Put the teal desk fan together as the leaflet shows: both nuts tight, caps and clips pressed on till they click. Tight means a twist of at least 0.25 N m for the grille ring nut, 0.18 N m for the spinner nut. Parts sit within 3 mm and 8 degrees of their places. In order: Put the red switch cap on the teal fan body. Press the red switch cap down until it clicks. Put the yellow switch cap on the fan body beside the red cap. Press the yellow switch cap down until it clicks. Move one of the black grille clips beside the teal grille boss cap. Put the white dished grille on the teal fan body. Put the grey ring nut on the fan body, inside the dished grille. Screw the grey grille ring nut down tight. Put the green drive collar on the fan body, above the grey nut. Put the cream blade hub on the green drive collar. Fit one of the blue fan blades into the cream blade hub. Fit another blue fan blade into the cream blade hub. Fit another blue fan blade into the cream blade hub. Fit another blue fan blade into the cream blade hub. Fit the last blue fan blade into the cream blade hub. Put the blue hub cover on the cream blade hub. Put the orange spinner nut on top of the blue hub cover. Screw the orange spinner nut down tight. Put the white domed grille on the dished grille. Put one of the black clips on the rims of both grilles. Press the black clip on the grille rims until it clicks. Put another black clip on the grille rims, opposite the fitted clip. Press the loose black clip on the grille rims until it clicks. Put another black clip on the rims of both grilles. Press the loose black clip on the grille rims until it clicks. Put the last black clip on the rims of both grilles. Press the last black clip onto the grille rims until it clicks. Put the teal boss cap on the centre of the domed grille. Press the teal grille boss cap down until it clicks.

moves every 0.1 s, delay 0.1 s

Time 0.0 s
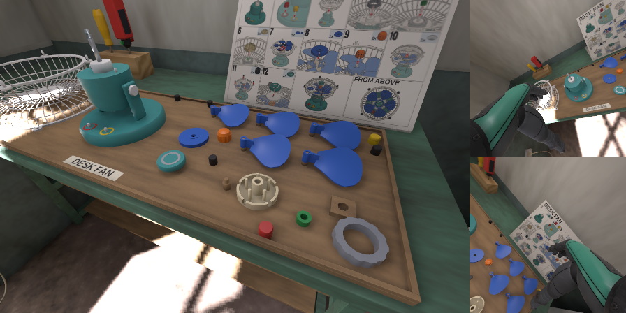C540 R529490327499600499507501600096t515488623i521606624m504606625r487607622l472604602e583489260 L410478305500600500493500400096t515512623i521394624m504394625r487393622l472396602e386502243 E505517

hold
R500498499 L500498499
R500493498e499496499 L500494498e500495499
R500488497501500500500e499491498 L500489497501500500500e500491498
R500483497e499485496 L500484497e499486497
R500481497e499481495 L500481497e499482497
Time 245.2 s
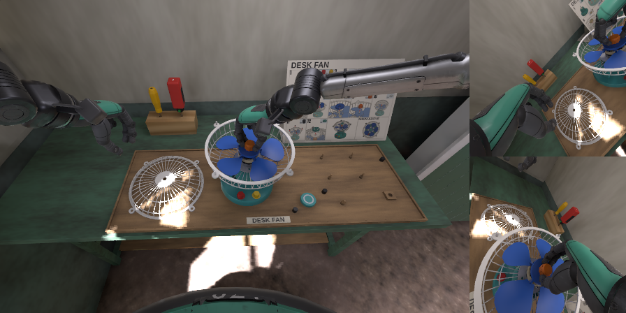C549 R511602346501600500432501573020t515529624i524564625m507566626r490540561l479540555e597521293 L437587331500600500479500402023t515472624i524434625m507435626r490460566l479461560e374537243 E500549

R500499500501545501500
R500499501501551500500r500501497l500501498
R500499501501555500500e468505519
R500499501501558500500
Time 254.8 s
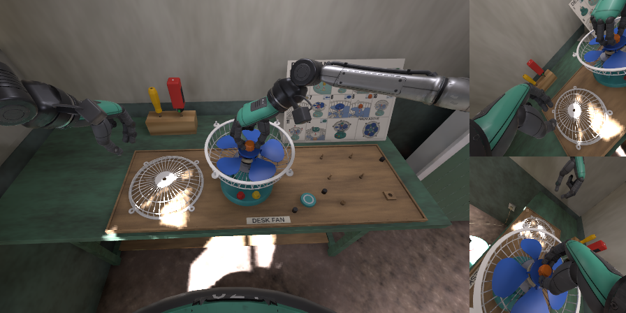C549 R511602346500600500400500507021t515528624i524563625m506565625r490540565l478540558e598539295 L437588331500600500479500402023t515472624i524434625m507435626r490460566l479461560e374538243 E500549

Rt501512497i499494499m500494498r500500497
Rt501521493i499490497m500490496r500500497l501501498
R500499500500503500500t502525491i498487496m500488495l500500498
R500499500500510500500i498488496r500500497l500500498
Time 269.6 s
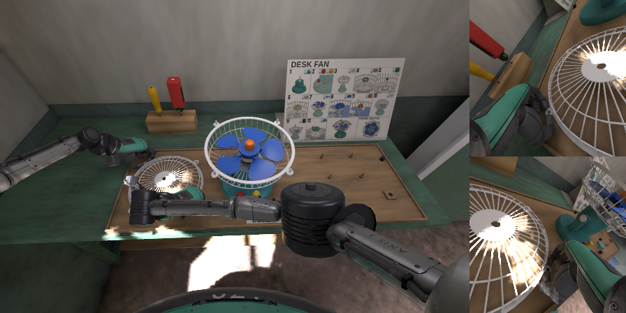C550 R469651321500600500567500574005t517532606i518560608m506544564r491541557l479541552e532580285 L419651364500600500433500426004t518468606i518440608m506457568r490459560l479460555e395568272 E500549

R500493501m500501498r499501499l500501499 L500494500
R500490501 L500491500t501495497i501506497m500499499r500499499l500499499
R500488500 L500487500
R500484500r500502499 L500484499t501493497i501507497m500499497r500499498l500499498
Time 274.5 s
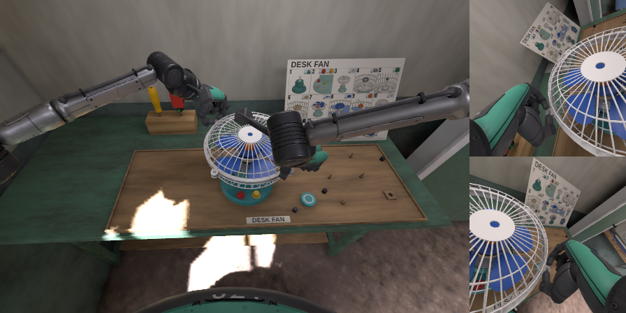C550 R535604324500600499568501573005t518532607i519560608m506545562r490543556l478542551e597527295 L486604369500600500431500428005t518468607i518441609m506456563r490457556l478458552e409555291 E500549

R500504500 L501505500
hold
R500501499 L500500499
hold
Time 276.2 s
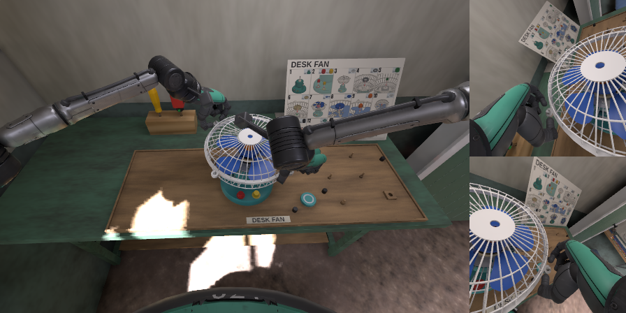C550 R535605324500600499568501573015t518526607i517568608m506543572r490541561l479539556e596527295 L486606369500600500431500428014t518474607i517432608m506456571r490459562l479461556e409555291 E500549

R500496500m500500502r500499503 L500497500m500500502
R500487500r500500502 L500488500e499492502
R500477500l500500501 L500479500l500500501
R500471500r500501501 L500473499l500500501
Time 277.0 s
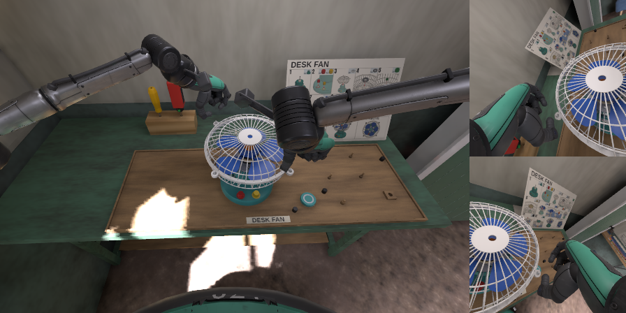C549 R535593325500600500568501573015t518526607i517568608m506543574r490540566l478539559e598521293 L486595369500600500431500428014t518474607i517432608m506457574r490460566l479461559e408551292 E500549

hold
Rt499500500i499500501
Rt500497505i498505508
Rt500485515i497518516
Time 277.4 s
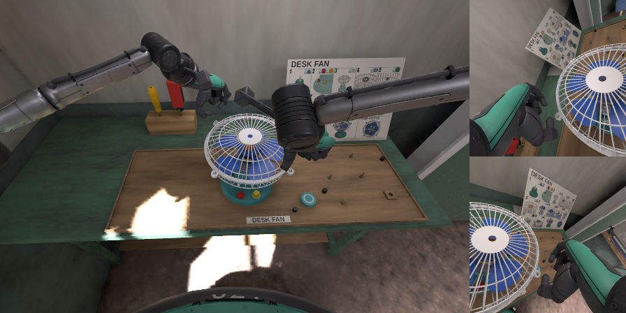C550 R535593324500600499568501573016t517525608i517569610m506543574r490540566l478539559e598521293 L486595369500600500431500428014t518474607i517432608m506457574r490460566l479461559e408550292 E500549

Rt500472517i498530515
Rt500468511i500530507
Rt499477502
Rt498489499
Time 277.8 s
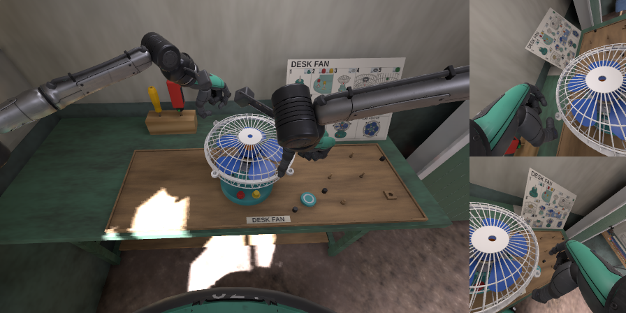C550 R535593324500600499568501573066t517493624i515604624m506543574r490540566l478539559e598521293 L486595369500600500431500428014t518474607i517432608m506457574r490460566l479461559e408550292 E500549

Rt497495499
Rt498498499
R502502499500498500500t499507501i500497501 L497499498500499500500
R506511499500492500500t500513501i500491501 L489497492500497500500
R512522498500484500500t500516501i500489501 L479495484500493500500
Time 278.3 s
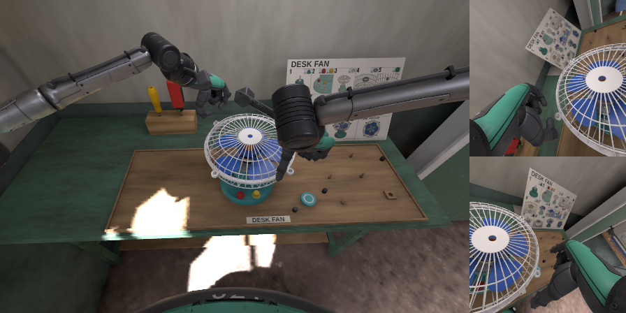C550 R536594324500600500566501575066t515492624i515603624m506543574r490540566l478539559e600522292 L485595368500600500432500427014t518474607i517432608m506457574r490460566l479461559e406550291 E500549

R516533497500477500500t500513500i500488500 L469494476500490500500
R518539496501473500500t500512500i500488500e531513475 L463493471500488501500
R517542495501470500500t500514500i500487500e532522470 L460493469499488501500e479495481
R515543495500469501500t500515500i500487500e532532465 L460493469499487500500e467489465
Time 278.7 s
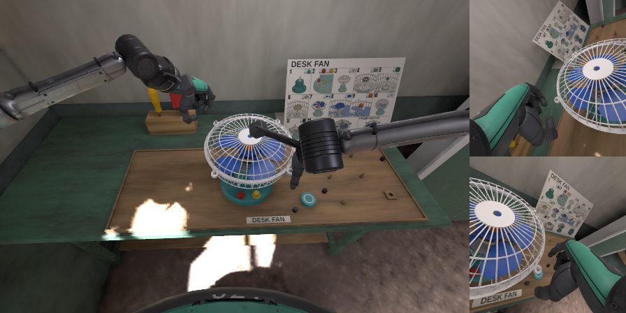C550 R542608324500600500539500592041t515509624i515587625m506543574r490540566l478539559e611529283 L472592358499600501443500418014t518474607i517432608m506457574r490460566l479461559e393549280 E500549

R513546495500470501500t500512500i500487500e529538462 L459495469499487500500
R511544496501470501500t500509500i500488500e521529466 L459492469500487500500
R507546495501471500500t500507500i500489500e514524475 L459495468499487500500
R504542496501473500500t500504499i500494499m500500499e507517485 L459495468499487500500
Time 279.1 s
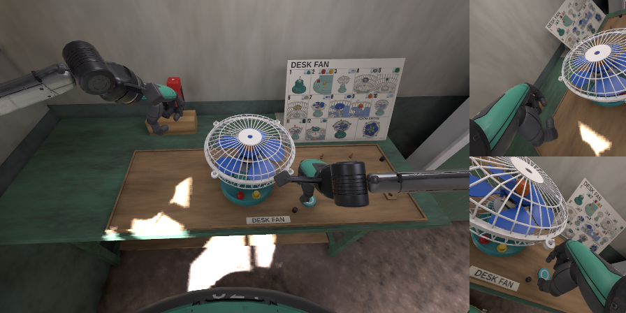C549 R547627322500600499497501600018t515524624i515571625m506543574r490540566l478539559e620541271 L456590346500600501459501409014t518474607i517432608m506457574r490460566l479461559e381544263 E500549

R501534497500478500500t500498500i500499500m500501500e503513492 L460496470499488500500
R501523498500484501500t500499500i500499500 L464496473499489500500
R500512499501492501500t501512497i501488497m500500499r500500499l501500499 L472496479499491501500
Rt500502500i500498500m500500501r500500501l501500500 L481497485499494501500
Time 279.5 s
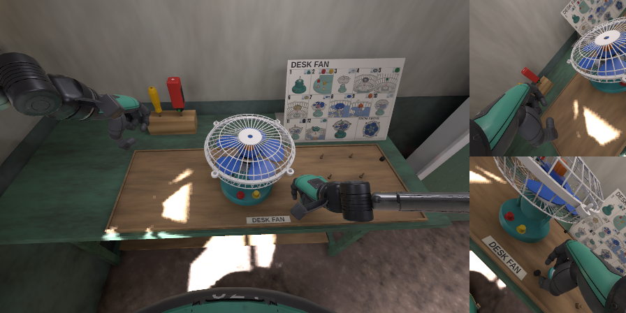C549 R548639321500600499469501595016t515525624i515568625m506544574r490540566l478539559e621545269 L441588334500600501475501403014t518474607i517432608m506457574r490460566l479461559e375538246 E500549

Rt501508499i501494499m500500499r500500499 L491499493
Rt499495502i499506502m500500501r500500501 L497500498499499500500
Rt500497501i499503501
hold
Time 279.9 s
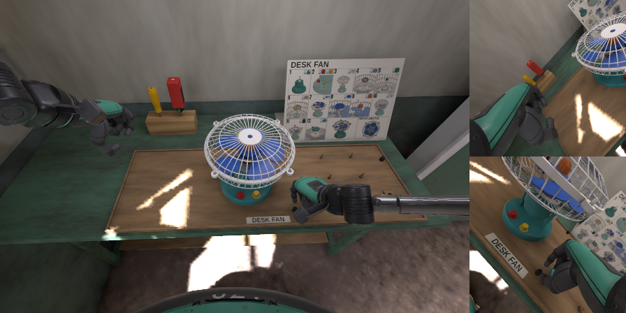C549 R548639321500600500469500595008t515531624i516564625m506544574r490540566l479539559e621545269 L437587331500600500479500402014t518474607i517432608m506457574r490460566l479461559e374537243 E500549

R500500500
hold
R500504500
R499510500t500502500i500499500
R499514500t500506500i500495500
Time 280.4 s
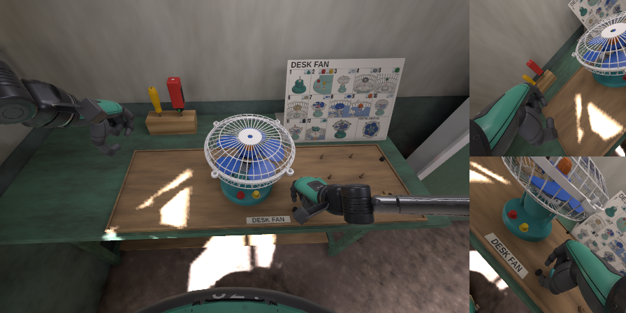C549 R548640321500600500469500595012t515528624i515566625m506544574r490540566l479539559e621546269 L437587331500600500479500402014t518474607i517432608m506457574r490460566l479461559e374537243 E500549

R499514500
R499509500t500505500i501495500
R500504500t500505500i501495500
Rt500501500i500498500
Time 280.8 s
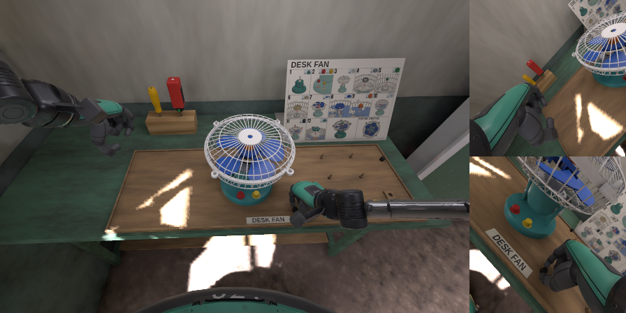C550 R547645321500600500469500595004t515533625i516561626m506544574r490540566l479539559e619548270 L437587331500600500479500402014t518474607i517432608m506457574r490460566l479461559e374537243 E500549

Rt500505498i500495498m500500498r500500498l500500499
Ri501494498m500500497r500500497l500500497
Rt500507498i501492498m500500497
Ri501493498m500500497r500500497
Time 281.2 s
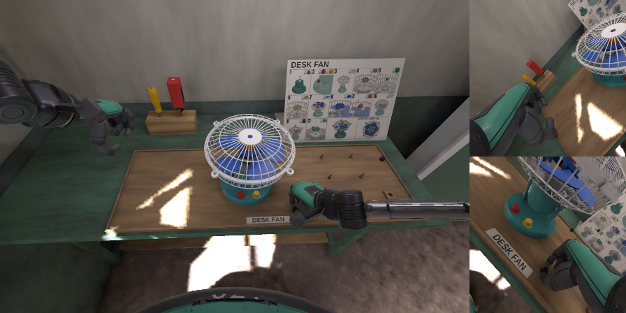C549 R547645321500600500469500595003t515534624i516560625m506544572r490540564l479539557e619548270 L437587331500600500479500402014t518474607i517432608m506457574r490460566l479461559e374537243 E500549

R500491499500502500500m500500497r500500497l500501498
R500480500500506500500t501507498i501494498m500500497l500501498
R500466501500514500500
R500457502499523500500m500500497r500501498l500501498e502489500
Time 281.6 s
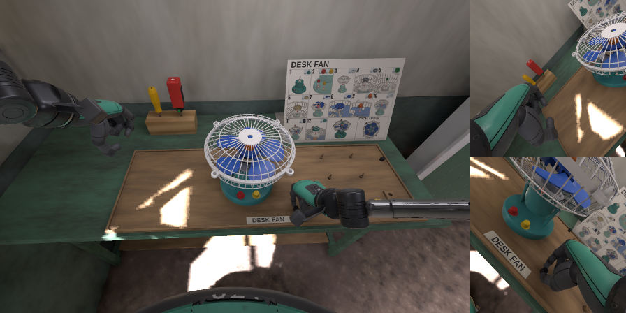C550 R547640321500600500475500597003t515534624i516559625m506544569r490540561l479540555e621546269 L437587331500600500479500402014t518474607i517432608m506457574r490460566l479461559e374537243 E500549

R499450502500528500500e498488506
R497448502500530500500e494490512
R495448501500531500500e490489519
R493448501499531500500
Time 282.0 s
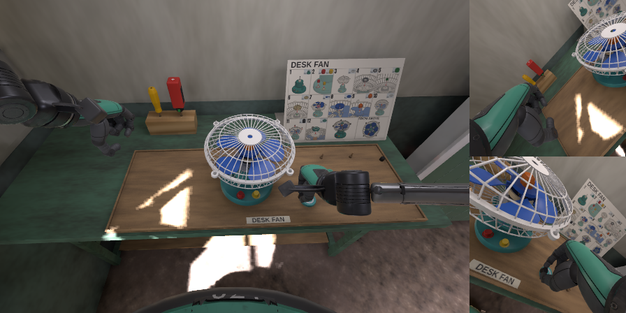C549 R547620321499600500514500599003t515534624i516560625m506544567r491541559l478541553e619542272 L437587331500600500479500402014t518474607i517432608m506457574r490460566l479461559e374537243 E500549

R489449502499531499500
R485452503499531499500
R482461506500527499500e467489538
R481472509500522499500
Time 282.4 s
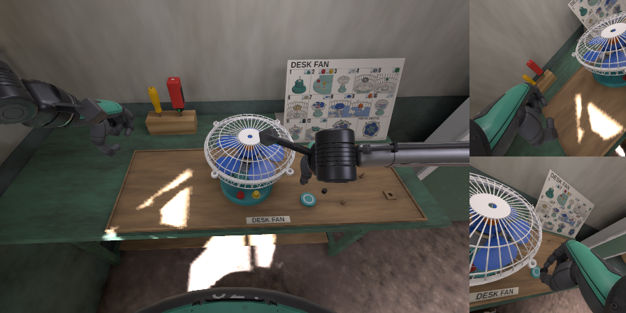C549 R542600322499600500554500584003t515534624i516560625m506544566r491541559l478541553e609537285 L437587331499600500479500402014t518474607i517432608m506457574r490460566l479461559e374537243 E500549

R486484509500514499500
R493493504
hold
hold
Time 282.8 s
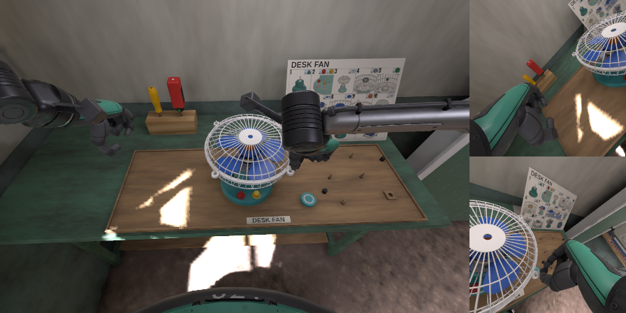C550 R538595325500600500567500574003t515534624i516560625m506544566r491541559l478541553e603536291 L437587331500600500479500402014t518474607i517432608m506457574r490460566l479461559e375537243 E500549

hold
hold
R498500501
R497501500
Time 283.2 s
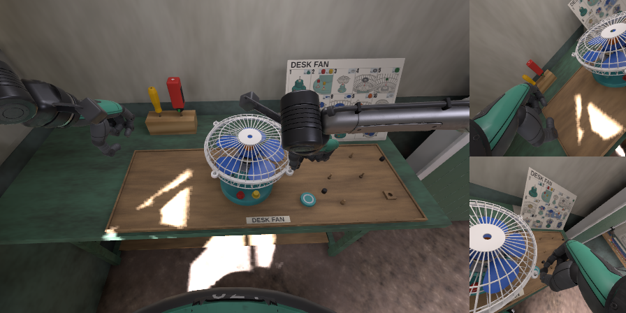C549 R537595325500600500567500574003t515534624i516560625m506544566r491541559l478541553e603536291 L437587331500600500479500402014t518474607i517432608m506457574r490460566l479461559e374537243 E500549

R495502499501500500500
R495503499502500499500e495496505
R495503500503500499500e492494506
R496503500502500499500
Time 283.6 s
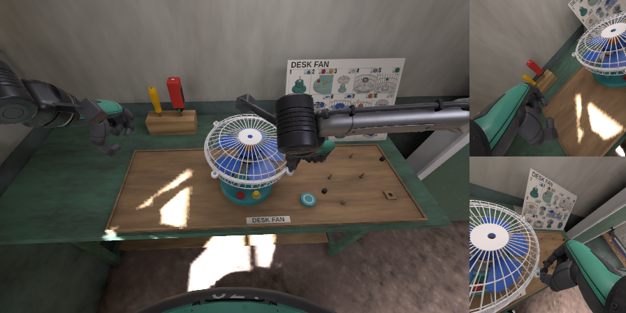C549 R536596325501600502567498574003t515534624i516560625m506544566r491541559l478541553e601535293 L437587331499600500479500402014t518474607i517432608m506457574r490460566l479461559e374537243 E500549

R498505500
R500506500e498500501
R500506500e499497501
hold
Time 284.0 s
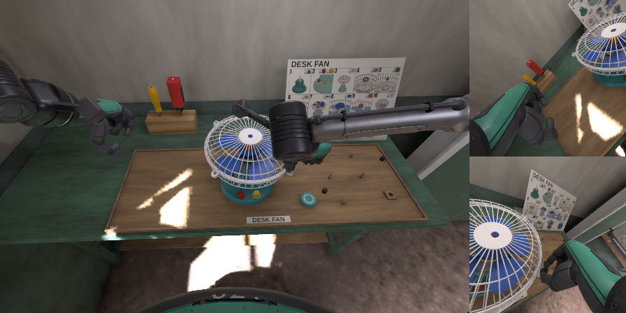C550 R535598325502600503567497574003t515534624i516560625m506544566r491541559l478541553e600535294 L437587331500600500479500402014t518474607i517432608m506457574r490460566l479461559e374537243 E500549

hold
hold
Rt501505499i501495499
Rt500501500i500499500
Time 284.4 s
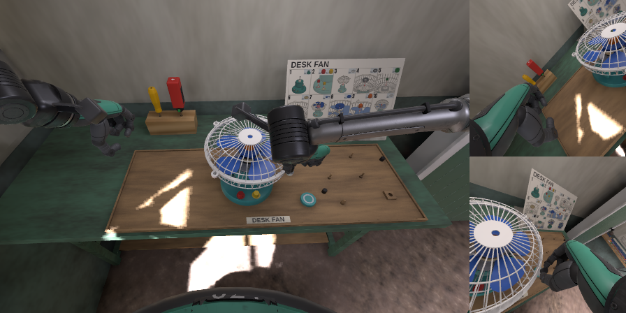C549 R535598325501600503567497575003t515534624i516560625m506544566r491541559l478541553e600535294 L437587331500600500479500402014t518474607i517432608m506457574r490460566l479461559e374537243 E500549

Rt500499500i500501500
Rt500499500i500501500
Rt500498500i500502500
Rt500498500i499503500
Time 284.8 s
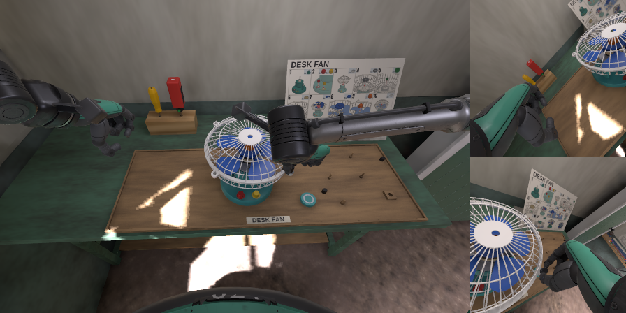C549 R535598325501600503567497575005t515532625i516561626m506544566r491541559l478541553e599535294 L437587331500600500479500402014t518474607i517432608m506457574r490460566l479461559e374537243 E500549

Rt500497500
Rt500498500m500500502r500500502l500500502
Rm500498504r500500503l500500503
Rr500500504l500498505
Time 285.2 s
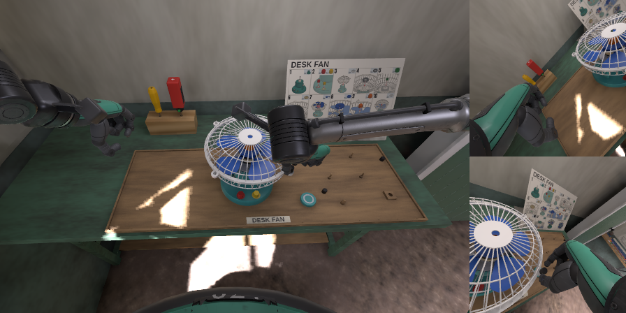C549 R535598325501600503567497575009t515530625i515564626m506543568r491541561l478541555e599535294 L437587331500600500479500402014t518474607i517432608m506457574r490460566l479461559e374537243 E500549

R500499500m500499504r499501503
R500496500r499500502l501499503
R500493500499500500500r500500502
R501492500498500501500m500501502
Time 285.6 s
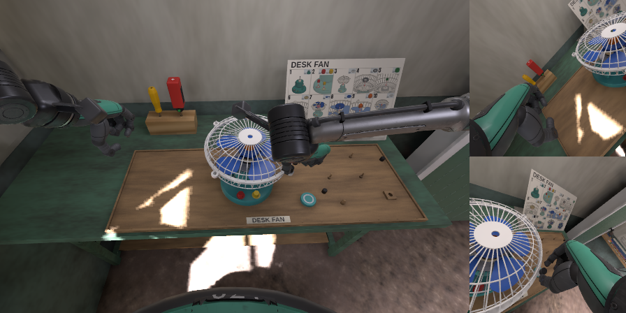C549 R535597325501600503567497575008t515530625i515564626m507542572r490541564l479539559e600534294 L437587331500600500479500402014t518474607i517432608m506457574r490460566l479461559e374537243 E500549

R501493500498500501500t500504500i501495500m500501502r500499502
R500496501498500501500t500506500i501493500
R500499501i501493500
R500501500t500505500i501493500
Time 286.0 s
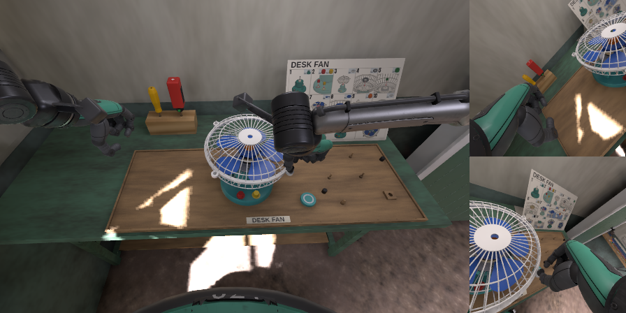C549 R535595325500600500567500575001t515535625i516558626m507543574r490540566l479539559e600534293 L437587331500600500479500402014t518474607i517432608m506457574r490460566l479461559e374537243 E500549

Rt500505500i501493500
R500501499t500505500i501494499
R500502500t500505500
R500503500t500502499i500497499
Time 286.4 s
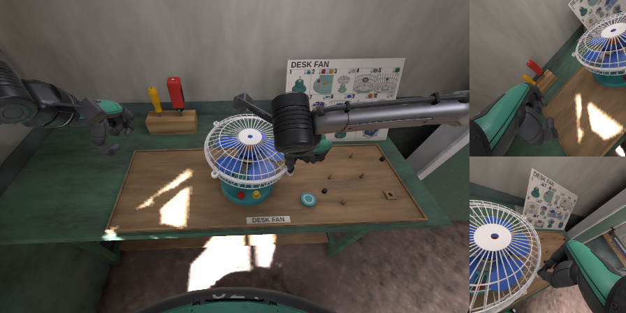C549 R535596325500600500567500575000t515538625i517550625m507543574r490540566l479539559e600534293 L437587331500600500479500402014t518474607i517432608m506457574r490460566l479461559e374537243 E500549

R500504500t500504499r500500499
R500505500i499500500
R500505500t500506499i500499500
R500506499t501509498i501495499m500500499
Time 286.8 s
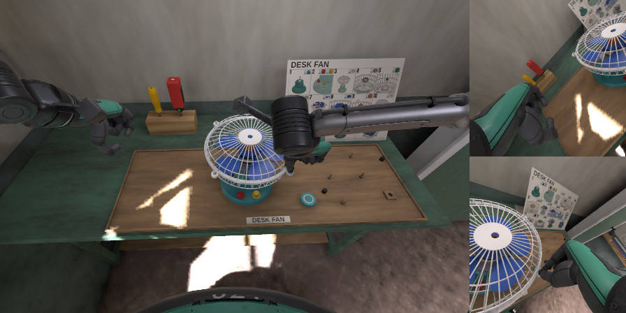C549 R535597325500600501567499575000t515539625i517551626m507543574r490540565l479539559e600535293 L437587331500600500479500402014t518474607i517432608m506457574r490460566l479461559e374537243 E500549

R501507500t501510497i502489496m500500497r500501498l500500498
R501507500r500500497
R501506500m500500497r500500497l500500497
Rt501510497r500500498
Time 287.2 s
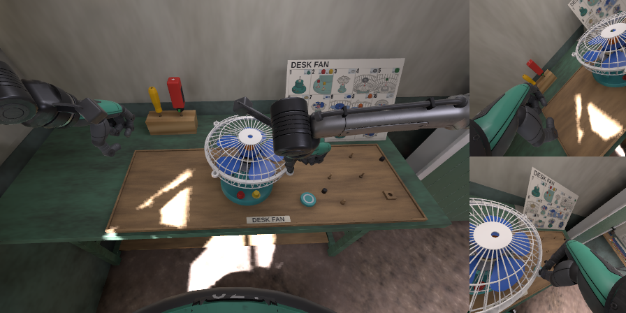C549 R535597325500600501567499575000t515539625i517550625m507543570r490540563l479539557e600535293 L437587331500600500479500402014t518474607i517432608m506457574r490460566l479461559e374537244 E500549

Rm500500498
R500503500r500501499
R500494500m499500500r500501500
R502486500499499500500i501491497m500500501
R508485499500495500500t501504498i500498499m500500502r500500502l500500501
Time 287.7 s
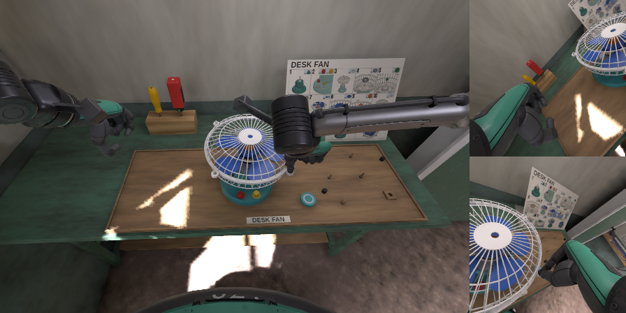C550 R535595325500600500566500575000t514539625i517549625m506543569r490541562l479539556e601534293 L437587331500600500479500402014t518474607i517432608m506457574r490460566l479461559e374537243 E500549

R517492498500491500500t501495499i499510501m500500504l500500502
R529505499500485500500t501490499i498516501m500500504r500499503l500500503
R538518502500480500500t500490500i498517501r500500502l500500502e543501454
R542530505500476500500i499510500r500500502
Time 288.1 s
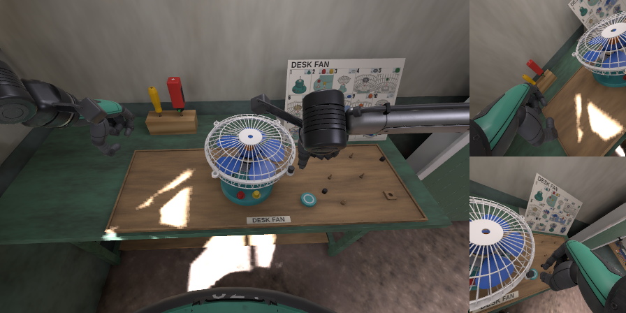C549 R545596325500600500550500586007t515531624i515562626m506543574r490540565l478539559e614533281 L437587331500600500479500402014t518474607i517432608m506457574r490460566l479461559e375537243 E500549

R540538508500475500500l501500501
R535543510500474500500
R531546512500474500500
R528548514500474500500
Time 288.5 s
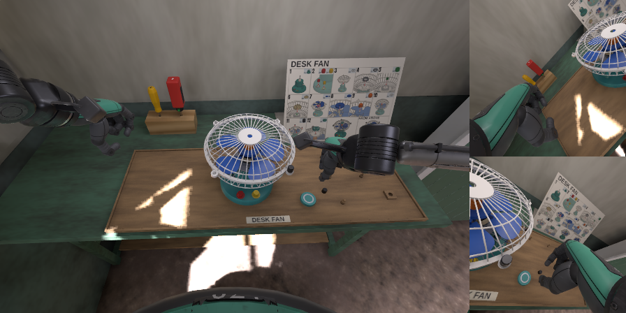C550 R560612329500600499517501599011t515528625i515565626m506543574r490541566l479539559e625538262 L437587331500600500479500402014t518474607i517432608m506457574r490460566l479461559e374537243 E500549

R527549515501474501500
R525549515501475501500
R524546514501476501500e498504504
R519537512500481500500
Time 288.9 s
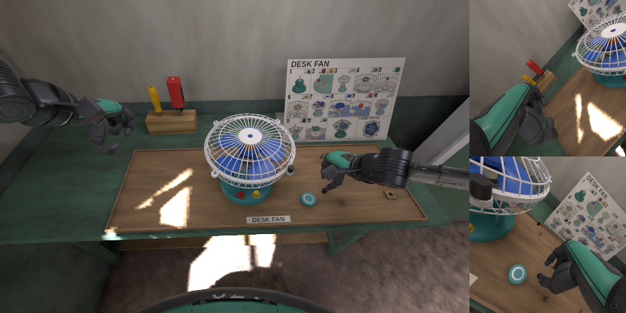C550 R570632335500600499481501598011t515528625i515565626m506543574r490541566l479539560e626541259 L437587331500600500479500402014t518474607i517432608m506457574r490460566l479461559e374537243 E500549

R514526509500486500500
R508514504
R503504502501497501500
hold
